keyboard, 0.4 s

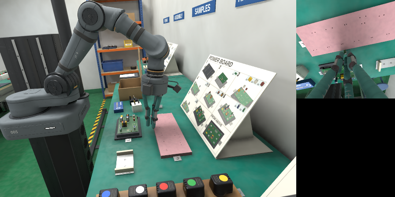R -12 356 633, -13 99 0, 57 7 -82, 13. Base. Camera 396, -3 36 93, 100 7 0

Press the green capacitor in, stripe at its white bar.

> a27 r34 s3 e4 j2 x5
